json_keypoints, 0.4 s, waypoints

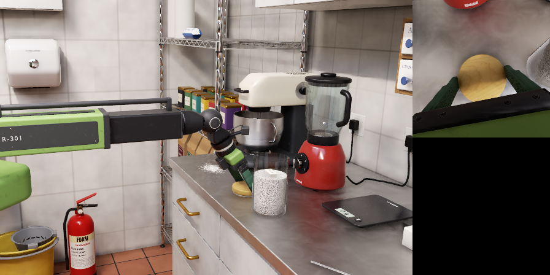R 633 601 28, 36 37 -86, 72 -69 0, 98. Camera 1018 -654 504, -38 89 -24, 92 39 2
{"arm": {"points": [589.7, 556.9, 130.5, 590.3, 642.4, 27.6, 675.7, 560.4, 28.0]}}

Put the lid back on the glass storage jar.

{"arm": {"points": [589.4, 555.9, 139.9, 594.1, 639.0, 38.0, 671.8, 564.4, 37.7]}}
